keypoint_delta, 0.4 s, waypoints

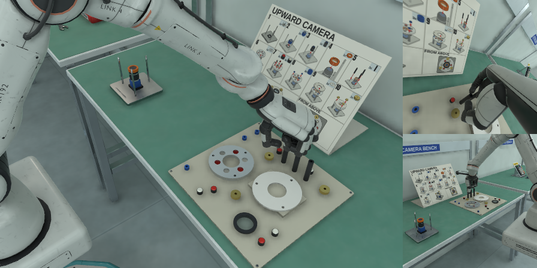R 225 666 663, 4 100 2, 99 -4 -15, 11, tips 24 44 155, 25 89 157, 9 62 106, -14 57 94, -30 55 85. Camera 720, 0 68 73, 100 0 0

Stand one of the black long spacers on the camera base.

R499504499506499501497499502t500502500i500498500m500500499r500500499l500500500
